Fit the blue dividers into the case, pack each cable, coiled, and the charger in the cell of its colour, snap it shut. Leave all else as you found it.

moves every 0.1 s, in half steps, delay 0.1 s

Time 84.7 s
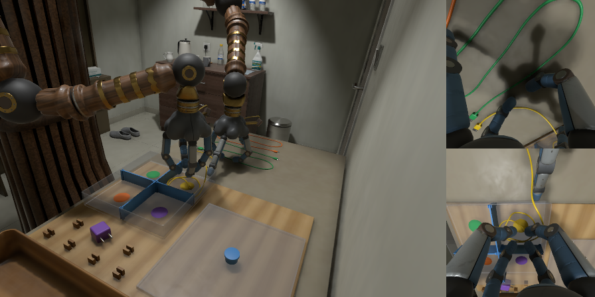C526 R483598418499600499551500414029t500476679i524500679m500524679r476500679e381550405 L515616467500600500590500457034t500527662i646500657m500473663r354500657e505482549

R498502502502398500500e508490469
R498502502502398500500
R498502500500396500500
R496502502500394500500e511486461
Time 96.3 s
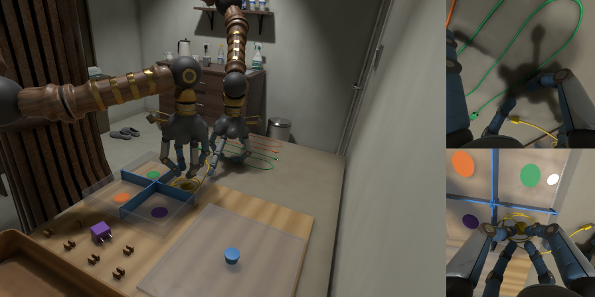C526 R481600418501600499576500565030t500475679i525500679m500525679r475500678e382543386 L515616467500600500590500457034t500527662i646500657m500473663r354500657e505482550

R496502500500396500500e523464440
R494502497500396502500
R494502499502394502500
R496502500502394500500
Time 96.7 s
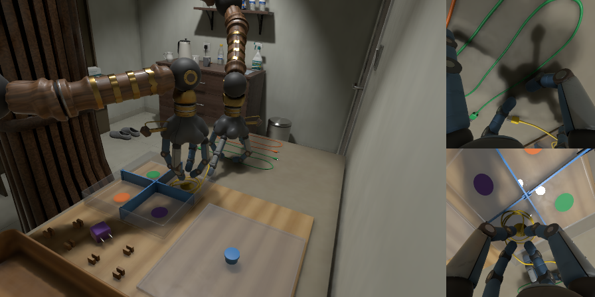C526 R481601418500600499506501600030t500475679i525500679m500525679r475500678e387535373 L515616467500600500590500457034t500527662i646500657m500473663r354500657e506482550

R498502500502394500500
R498502500502396500500
R498504500502396500500
R498510498502394500500
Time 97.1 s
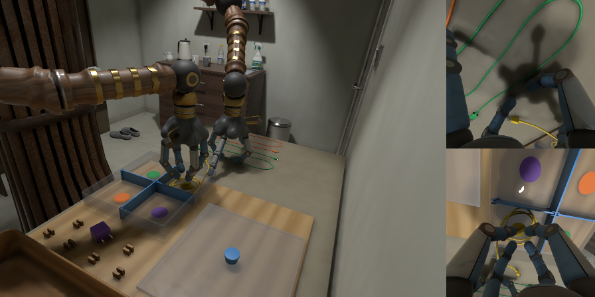C526 R481602418500600500440500580030t500475679i525500679m500525679r475500678e391528365 L515616467500600500590500457034t500527662i646500657m500473663r354500657e506482550

R498518498502414500500
R498530500500458500500
R496534502500490498500t500499500i502500500m500502500r498500500
R496530500
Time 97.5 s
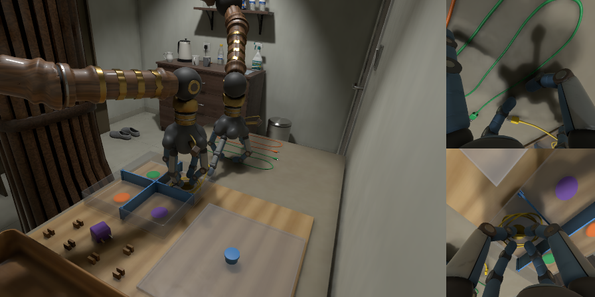C526 R481608418500600500409500541030t500475679i525500679m500525679r475500678e396521360 L515616467500600500590500457034t500527662i646500657m500473663r354500657e506482550

R498520500
R496510502t500499500
R496506502500520500500
R498506504500562500500m500504502
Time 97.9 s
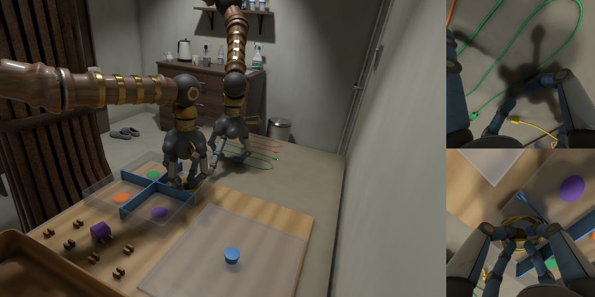C526 R481610418500600500410500543029t500475679i526500679m500523678r474500678e395521360 L515616467500600500590500457034t500527662i646500657m500473663r354500657e506482550

R498506504500594500500m500505502
R498506502500606500500t500498501i501501501
R500506500500608500500t500497501e474546549
R500506500500610500500i501502501m498503501
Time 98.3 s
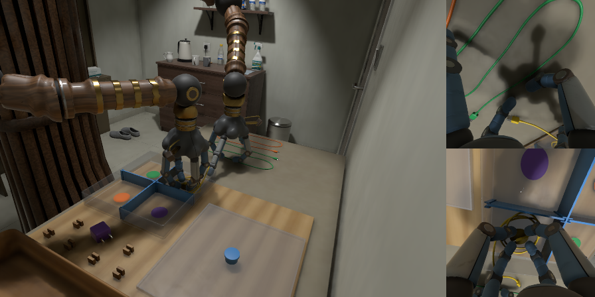C526 R482610418500600501466500594032t500475678i525499678m501526679r474500678e389532370 L515616467500600500590500457034t500527662i646500657m500473663r354500657e505482550

R500506500500610500500i502502501
R500506502498608500500m498502501
R500506502498608500500
R498506502500608500500t500498501e488530555
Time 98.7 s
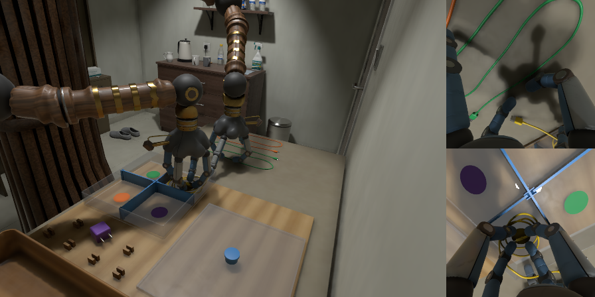C526 R482610418500600500545500589033t500474678i525500678m501527679r475500678e384541383 L515616467500600500590500457034t500527662i646500657m500473663r354500657e505482549

R498506500500608500500r499500501
R498506500498608500500m498501501
R498506500498608500500t500498502
R496506500500608500500i503502502e495516542
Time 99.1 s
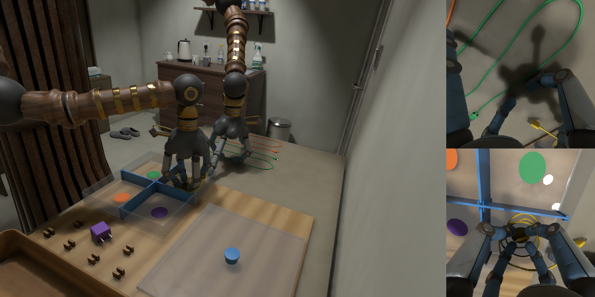C526 R483610418500600500595500530033t500474679i526500679m500526679r474500679e381547394 L515616467500600500590500457034t500527662i646500657m500473663r354500657e505482549

R496506500500608500500i503502501
R496506500498608500500t500497501
R496506500498608500500i502501501m498502501
R496508498500606500500
